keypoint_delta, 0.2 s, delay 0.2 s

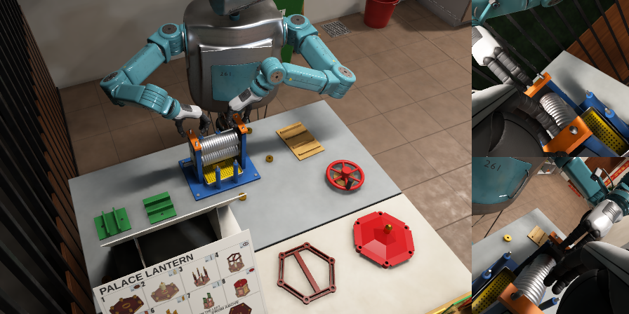R -148 994 954, 3 100 0, 91 -2 41, 47, tips 15 16 124, 21 78 125, 4 78 125. L 7 1013 1020, -2 100 0, 92 2 39, 19, tips 15 -30 124, 22 -63 125, 4 -64 125. Base. Camera 1246, 0 76 65, 100 0 0

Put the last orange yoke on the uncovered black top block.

R500500500t500500500i500499500m500500500 L500511500486499494513500506t502481494i499513496m500506497 B500500500
